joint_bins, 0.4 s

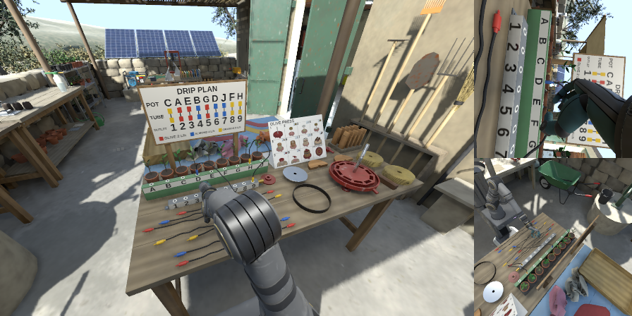R joints -36 21 -24 121 29 -31 -62, 585 48 965, 58 -52 -62, 79 54 28, 12, tips 14 22 91, 15 57 91, 5 37 62. Torso joints 522. Base. Head -20 34. Camera 23 129 1512, 78 -28 -57, -34 -94 0

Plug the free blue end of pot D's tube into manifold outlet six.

129 104 118 148 186 138 134 37 128 128 128 128 128 128 128 128 128 128 128 128 128 128 128
